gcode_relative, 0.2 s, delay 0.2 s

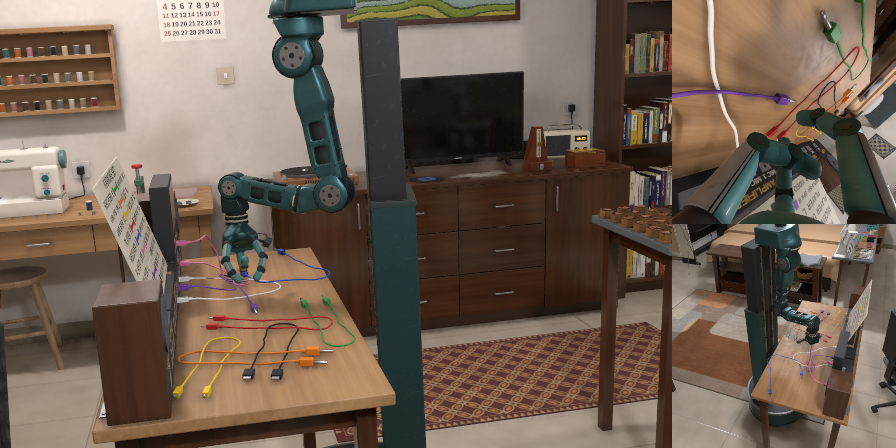R 264 33 70, -21 64 -74, -22 70 68, 37, tips 0 30 106, 22 13 152, -22 13 152. Base. Camera -55 1839 628, 5 -97 -23, -100 -4 -5

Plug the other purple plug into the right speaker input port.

G91 G1 X-1.6 Y3.2 Z0.3 A-0.2 B-0.1 C0.0 S36.7
M100 (base) -0.3 0.0 -0.1
